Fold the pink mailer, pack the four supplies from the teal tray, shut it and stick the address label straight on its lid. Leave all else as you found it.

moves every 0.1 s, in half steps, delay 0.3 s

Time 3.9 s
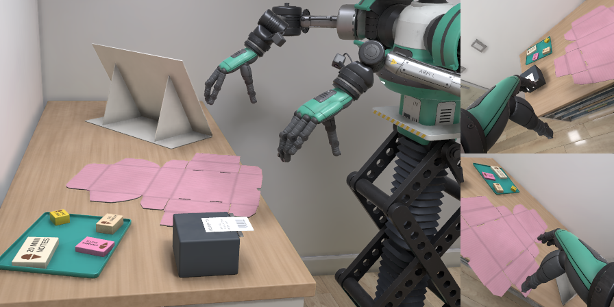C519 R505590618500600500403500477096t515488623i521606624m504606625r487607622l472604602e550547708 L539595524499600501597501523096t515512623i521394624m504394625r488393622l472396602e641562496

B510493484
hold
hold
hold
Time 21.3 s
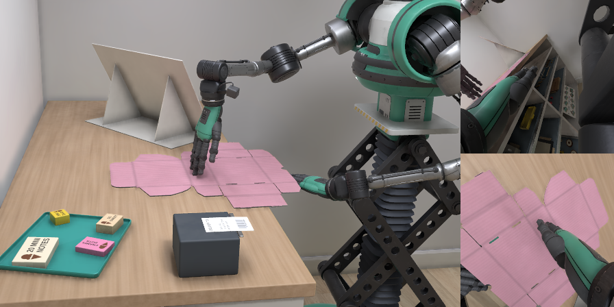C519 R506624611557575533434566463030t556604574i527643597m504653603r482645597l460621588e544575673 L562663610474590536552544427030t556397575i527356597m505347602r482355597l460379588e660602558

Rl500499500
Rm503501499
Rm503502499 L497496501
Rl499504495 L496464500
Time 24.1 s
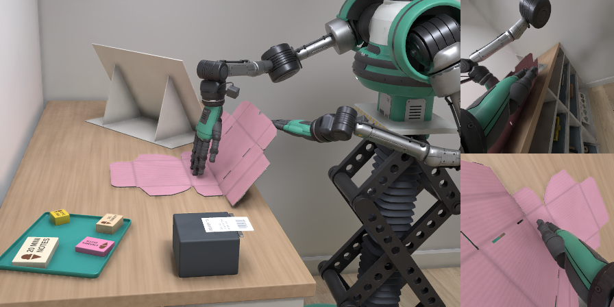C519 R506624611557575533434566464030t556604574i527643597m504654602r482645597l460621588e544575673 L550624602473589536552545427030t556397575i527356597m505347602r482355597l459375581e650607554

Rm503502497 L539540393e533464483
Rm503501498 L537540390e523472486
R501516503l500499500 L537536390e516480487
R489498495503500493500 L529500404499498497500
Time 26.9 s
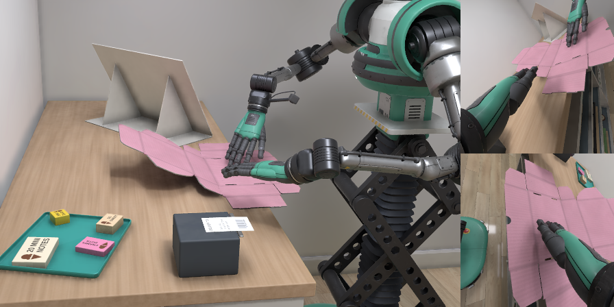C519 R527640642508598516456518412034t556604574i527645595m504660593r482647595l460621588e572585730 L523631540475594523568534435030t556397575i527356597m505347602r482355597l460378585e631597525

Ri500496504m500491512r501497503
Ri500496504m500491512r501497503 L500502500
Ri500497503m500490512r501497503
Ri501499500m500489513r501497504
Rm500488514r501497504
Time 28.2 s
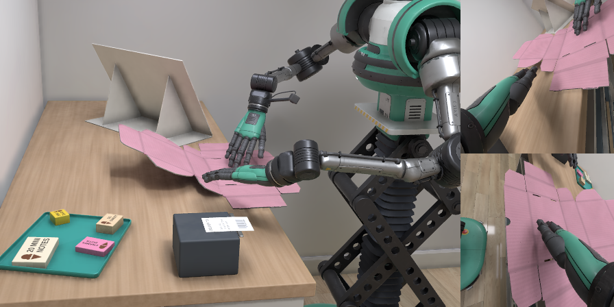C519 R527640641507599515456517412032t556604574i527643597m504657597r482644598l460621588e572585730 L509635540472595514570530435030t556397575i527356597m505347602r482355597l460378585e622598525

Rm500480519 L364544509484494507500
L378544528
Rm501479519r501500500l499504495 L420534554506500502500
Rr500501499 L460520572514502503500
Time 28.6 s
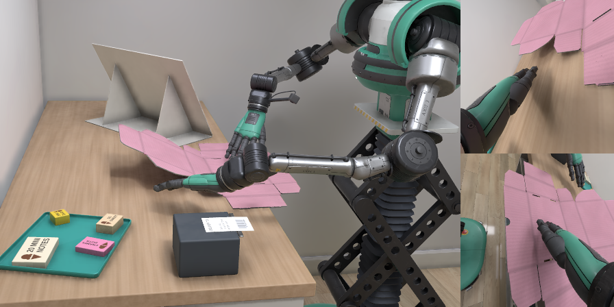C519 R527639641507599515456516412032t556604574i527644597m504656598r483644599l461620589e572585730 L482642539467594498572524434030t556397575i527356597m505347602r482355597l460378585e598599531

Rm501479519 L481514579518502503500
L488502573521506502500
Rm501478520 L495478554522516498500
L506460537521524496500
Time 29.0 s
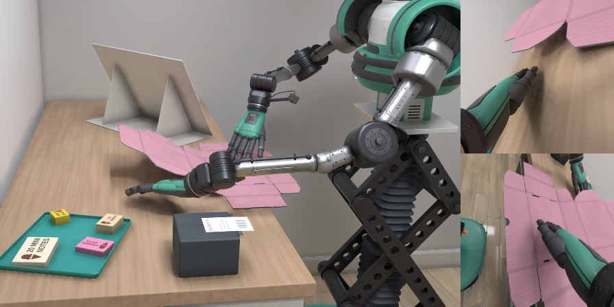C519 R526639641507599514456516411031t556604574i527644597m504655599r483644598l461620589e572584730 L467649550466594503571528436030t556397575i527356597m505347602r482355597l460378585e581596541

Rm501477520 L515450532518530492500
Rm501477521 L523456533515530491500t500499499i500500499
Rm501476521 L526460537510530491500i500501500
Rm501476521 L530466538506530492500i500500499
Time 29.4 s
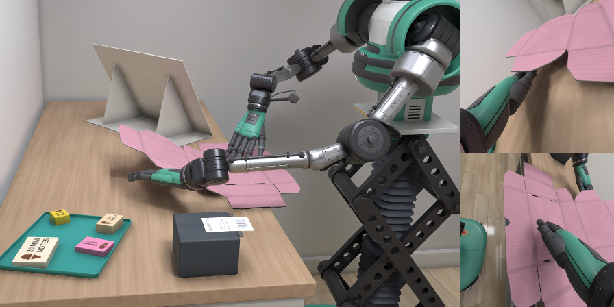C519 R526639641507599514456516411031t556604574i527644597m504655599r483644598l460620588e572585730 L467644561468593520564536432030t555397575i527356597m505347602r482355597l460378585e577596545

Rm501475521 L532468539499530493500i500499500
L537472537494530493500t501501500i500499500
L542478535492528494500
Rm501475521 L545482532492526494500t501501500
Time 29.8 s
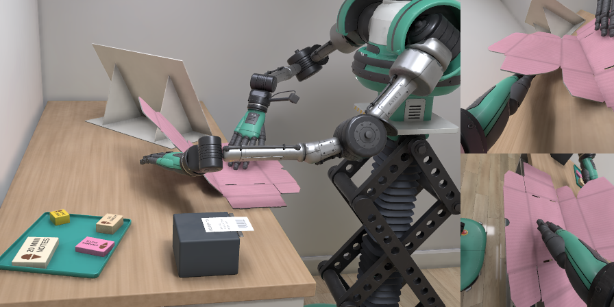C519 R526639641507599514456516412031t556604574i527644597m504655600r483644598l460621588e572585730 L473637568478593531552538423029t556396574i527357597m505347602r482355597l460378585e575593544

L551488528492524494500t501500500
Rm501474522 L557494523493520497500t503501500
L565506520494512498500t502500500
Rm501474522 L570514520t503501500
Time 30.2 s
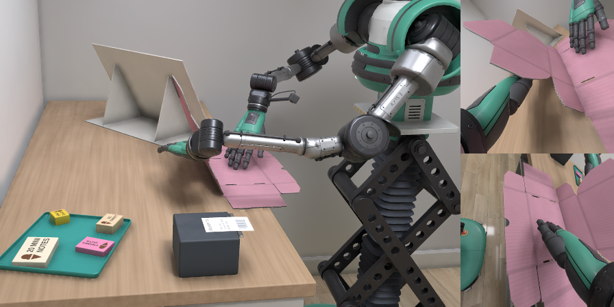C519 R526639640507599514456516411031t556604574i527644597m504654601r483644598l460621588e572585730 L483631576488595529535531412029t554396574i527356597m505347602r482355597l460378585e576593543

L573522517499502497500t504501500
Rm501474522 L565522516
L539514510500502500500t505502501
Rm502473522 L502502501
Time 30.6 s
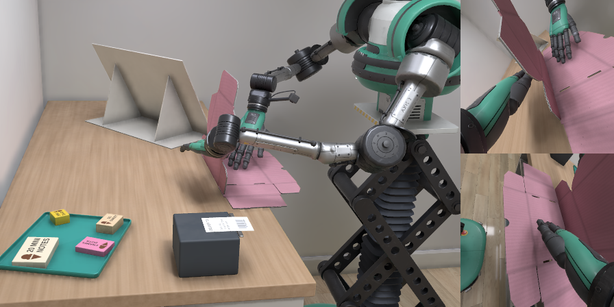C519 R526639640507599514456516411030t556604574i527644597m504654601r483644598l460621588e572584730 L496632579491596526530528409028t553395574i527356597m505347602r482355597l460378585e585598539

Rm502474521 L452486485
L419480471502498501500
L409486458504492502500
Rm502473521 L422504448506486502500
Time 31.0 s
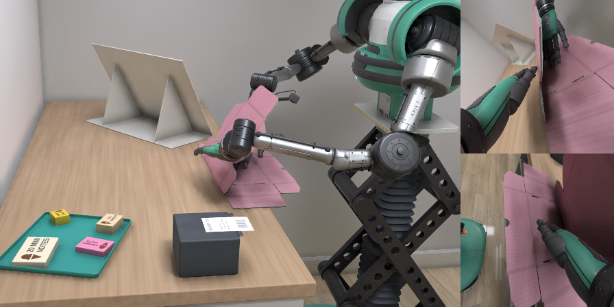C519 R526639640507599514456516411030t556604574i527644597m504654601r483644598l460621588e572585730 L502634581491596526529528408029t556396574i527356597m505347602r482355597l460378585e593601538

Rl500499500 L439518438508478506500
L456528428508474507500t499500500
Rl500502497 L478532417501472509500t499500500
L493532411494474508500t498499500
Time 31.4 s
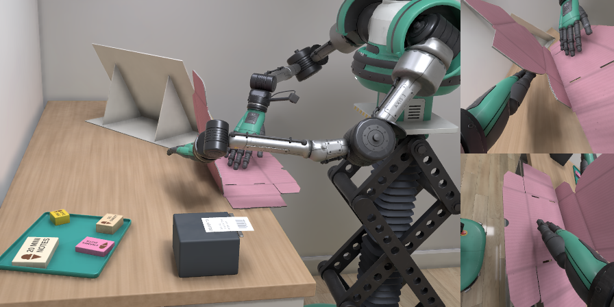C519 R526639640506599514456515411030t556604574i527644597m505653602r483644598l460621588e572584730 L486633572489595529535531411030t558397575i527356597m505347602r482355597l460378585e579594540

L503532408492474510500
Rm501474521 L505528420493478508500
L503518451496486505500t499499500
L501506483t501500500
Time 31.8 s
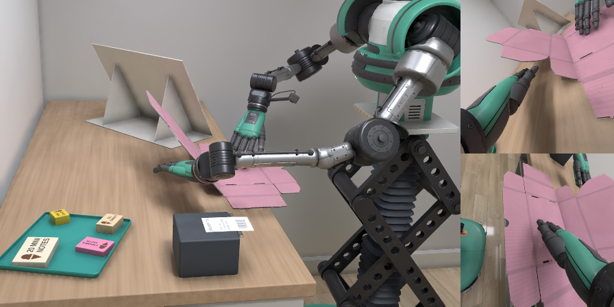C519 R526639640506599514456515411030t556604574i527644597m505653602r483644598l461620589e572585730 L481638557480594528547534418030t557397575i527356597m505347602r482355597l460378585e580594538

Lt499500500
Lt498499500
Lt499500500
hold
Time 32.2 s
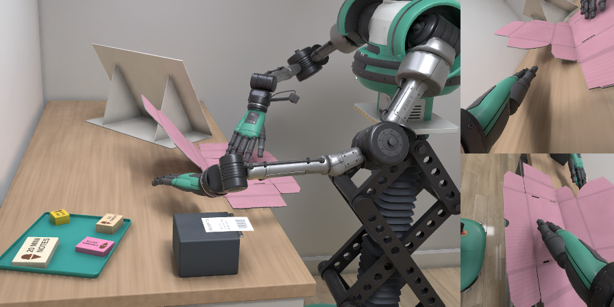C519 R526639640507599514456516411030t556604574i527644597m504654602r483644598l461620589e572585730 L482642546474594523554534423030t556396575i527356597m505347602r482355597l460378585e584595536

Rm501473521 Lt501500500
L498500504
hold
hold
hold
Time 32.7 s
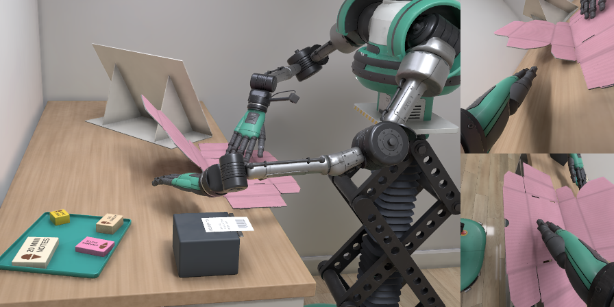C519 R526639640507599514456516411030t556604574i527644597m504654602r483644598l461620588e572585730 L482642546474594522554533423029t555396575i527356597m505347602r482355597l460378585e584595536

L519506506498510495500
L539514510497522492500
L551518512497528490500
Rm502473521 L551518512498528488500
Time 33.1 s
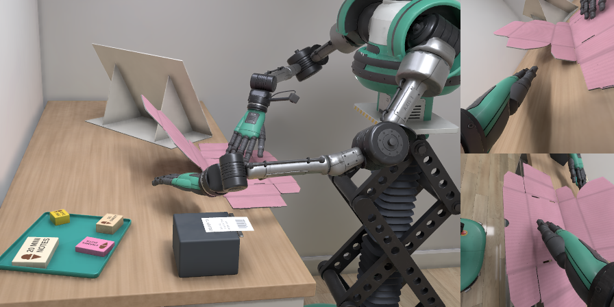C519 R526639640506599514456515411030t556604574i527644597m504653602r483644598l461621588e572585730 L482642546474594522554533423030t556396575i527356597m505347602r482355597l460378585e584595536

L550518514498528488500
L548514515496526490500
L550488514489514489500
L552458515483498489500
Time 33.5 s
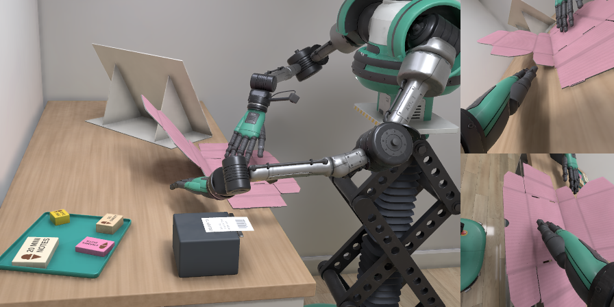C519 R526639640506599514456515411030t556604574i527644597m504653602r483644598l461621588e572585730 L493645549485596524540528413030t556396575i527356597m505347602r482355597l460378585e586595534

L557436523477486488500i500501500e577502454
Rm501474521 L562434538471478486500
L561440557474470485500i501499498
L556450570479464487500i501499499
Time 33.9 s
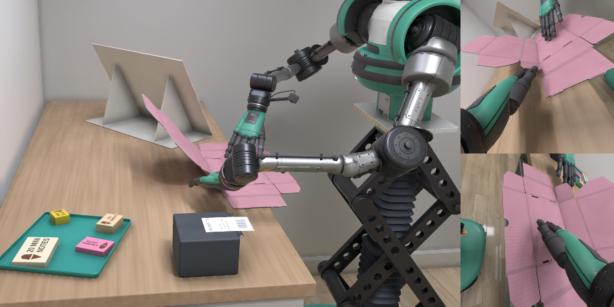C519 R526639640507599514456515411030t556604574i527644597m505653602r483644598l461621588e572584730 L504641551493598516537518409029t556396575i526357597m505347602r482355597l460378585e592596531

L548460582483460489500i502500500
L543466591484458487500i502499500
L533474600485454485500i502499499e485524531
L521478597486454486500i500499499e466530547
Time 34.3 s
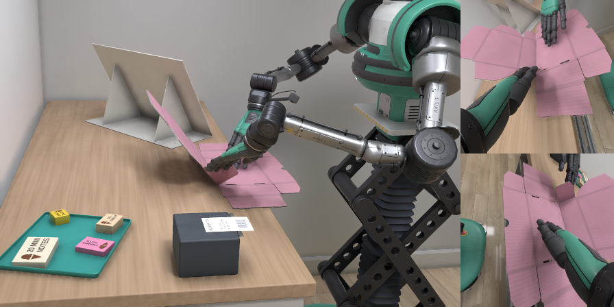C519 R526639640507599514456516411030t556604574i527644597m504654602r483644598l461621588e572585730 L516630562501600498557498418029t556396575i526358598m505347602r482355597l460378585e606595523

L509486567491468490500
R503518508 L501494520497490497500i499501500m501499498
R486488475509500495500 L500508457508514506500i499501500
R475460451502500501500l500499500 L507514410517530516500i500497496
